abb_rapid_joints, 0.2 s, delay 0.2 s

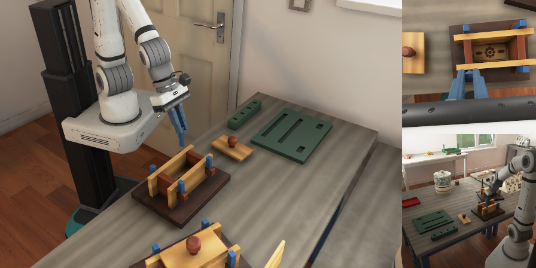R joints 33 -4 133 12 30 -26, 409 -201 169, 36 -11 -93, -29 -96 0, 13. Torso joints 409. Base. Camera 740 -938 723, -28 76 -58, 94 35 0
MoveAbsJ [33.2,-3.8,133.1,11.8,30.0,-25.5], vmax, fine, tool0;
g_MoveTo 12.8;
Set_torso [408.9];
Set_base [0.0,0.0,0.0];

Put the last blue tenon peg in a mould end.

MoveAbsJ [33.4,-1.5,135.3,14.9,25.4,-28.9], vmax, fine, tool0;
g_MoveTo 0.0;
